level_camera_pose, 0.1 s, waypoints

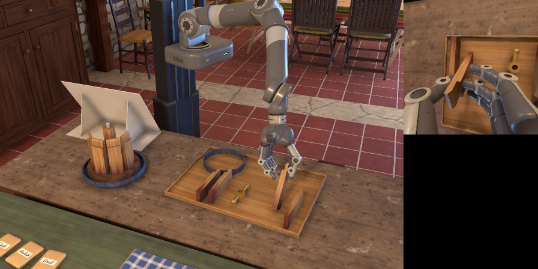R 249 823 1196, 2 94 -33, -88 17 45, 12, tips 0 -43 176, 30 4 174, 0 -8 165, -30 4 174. Base. Camera 957, -1 49 87, 100 2 0
R562706549502594467412517545012t500500500i500500500m500500500r500500500 B500500500

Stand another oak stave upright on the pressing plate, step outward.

R561696546502594467412517544000t500506499i500501501m500495498
